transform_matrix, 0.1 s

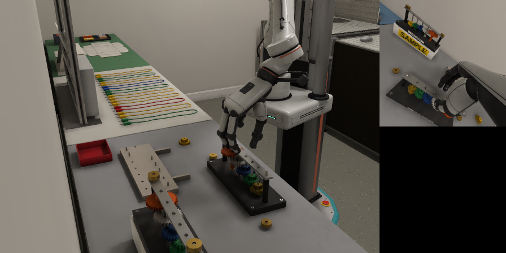R 611 359 938, 0 0 -100, 95 -30 0, 37, tips 21 37 177, 33 96 178, 9 95 178, -14 57 93, -31 56 84. Base. Camera 1369 1073 1452, -56 -72 -40, -78 63 -3
matrix: 0.305 0.952 0.002 0.611 0.952 -0.305 0.000 0.359 0.000 0.002 -1.000 0.938; gripper: 0.037; thumb: 0.021 0.037 0.177; index: 0.033 0.096 0.178; middle: 0.009 0.095 0.178; ring: -0.014 0.057 0.093; little: -0.031 0.056 0.084
base: 0.000 0.000 0.000

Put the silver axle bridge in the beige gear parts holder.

matrix: 0.305 0.953 0.001 0.612 0.953 -0.305 -0.002 0.359 -0.002 0.001 -1.000 0.933; thumb: 0.021 0.038 0.177; ring: -0.014 0.058 0.093; little: -0.030 0.055 0.085
